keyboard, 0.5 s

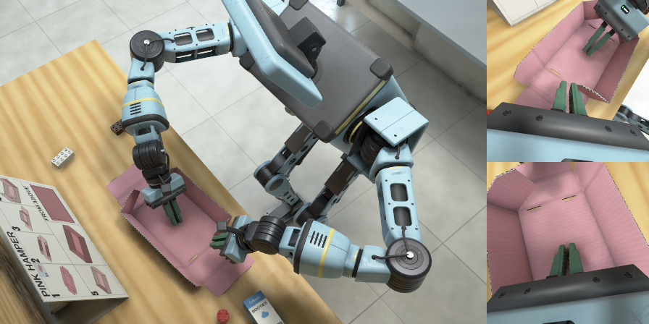R -188 1327 640, 29 80 -52, -78 -11 -61, 7. L -69 1267 544, -63 74 23, 34 1 94, 7. Base. Camera 2146, 0 85 53, 100 0 0

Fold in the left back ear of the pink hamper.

L> a76 r2 s85 q3
